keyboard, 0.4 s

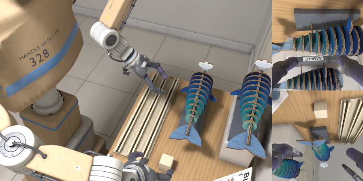R 58 799 457, 40 67 63, -84 -1 55, 89, tips 0 -53 146, 0 53 146. L 104 794 790, 72 69 -9, 20 -7 98, 60, tips 0 39 146, 0 -38 147. Base. Camera 1007, 0 73 69, 100 0 0

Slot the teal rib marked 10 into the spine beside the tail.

esc
